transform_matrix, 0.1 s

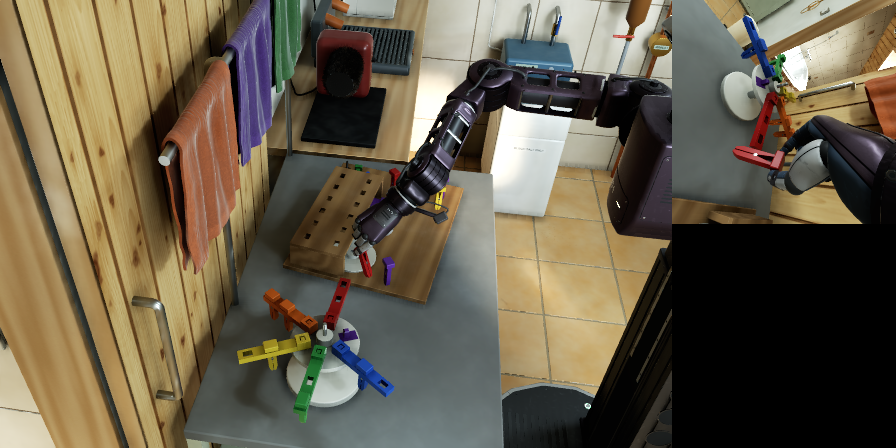R 596 82 180, 42 -21 -88, 49 87 3, 11, tips 13 23 104, 13 56 105, 5 37 53, -8 35 47, -18 35 42. Base. Camera 516 1085 1093, 10 -76 -65, -99 -15 2
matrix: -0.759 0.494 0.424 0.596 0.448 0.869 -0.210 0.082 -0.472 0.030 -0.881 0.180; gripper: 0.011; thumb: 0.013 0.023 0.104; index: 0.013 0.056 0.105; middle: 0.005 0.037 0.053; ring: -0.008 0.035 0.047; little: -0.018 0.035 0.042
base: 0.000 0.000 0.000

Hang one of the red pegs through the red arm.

matrix: -0.696 0.293 0.655 0.610 0.239 0.955 -0.173 0.106 -0.677 0.036 -0.735 0.194; gripper: 0.000; thumb: 0.014 0.037 0.100; index: 0.015 0.042 0.101; ring: -0.008 0.034 0.048
